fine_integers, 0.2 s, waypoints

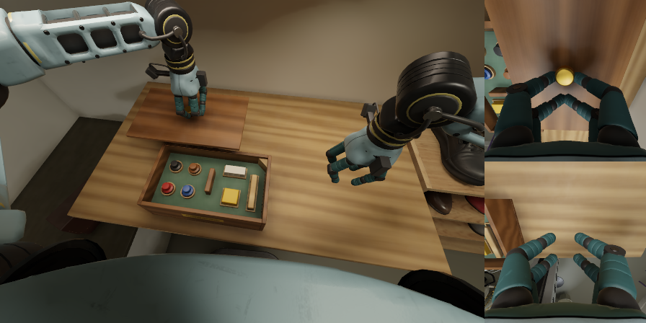R 328 -209 975, 0 0 -100, -7 -100 0, 26, tips 19 -21 131, 19 21 131, -19 21 131, -19 -21 131. L 500 168 963, 1 0 -100, 100 -7 1, 20, tips 18 17 129, 19 -19 130, -19 -6 126, -19 4 125. Base. Camera 121 5 1353, 50 4 -87, 8 -100 0
32810,-20857,97534,31392,-1152,44,2616,1874,-2116,13082,1857,2120,13104,-1857,2086,13061,-1857,-2085,13058,50001,16757,96263,22937,21339,59,1956,1835,1725,12928,1857,-1851,13048,-1857,-573,12564,-1857,402,12513,0,0,0

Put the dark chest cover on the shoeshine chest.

32769,-20870,97545,31392,-1150,62,2595,1875,-2063,13059,1857,2093,13100,-1857,2074,13062,-1857,-2040,13057,44529,15085,97054,22993,21376,-29,504,1843,-884,11626,1857,2338,10250,-1857,1945,10821,-1857,-2045,10768,0,-22,-1
